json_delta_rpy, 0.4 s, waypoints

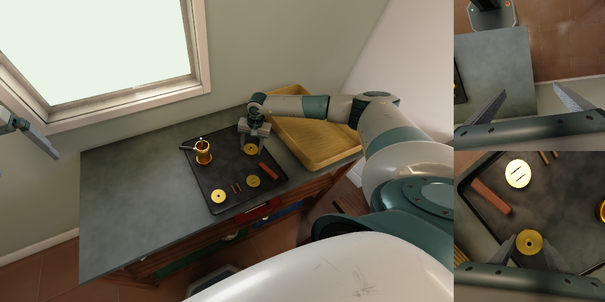R 584 -382 26, 0 0 -100, 69 72 0, 68. L 640 334 288, 0 0 -100, 0 100 0, 128. Base. Head -26 52. Camera 125 -35 729, 56 -27 -79, -44 -90 0

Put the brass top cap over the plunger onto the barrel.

{"right": {"position": {"x": 15.7, "y": 64.6, "z": 93.0}, "rotation": {"roll": 0.1, "pitch": -0.2, "yaw": 32.4}, "grip": 0.45}, "left": {"position": {"x": -0.2, "y": 0.3, "z": 0.1}, "rotation": {"roll": 0.0, "pitch": 0.1, "yaw": 0.0}}}
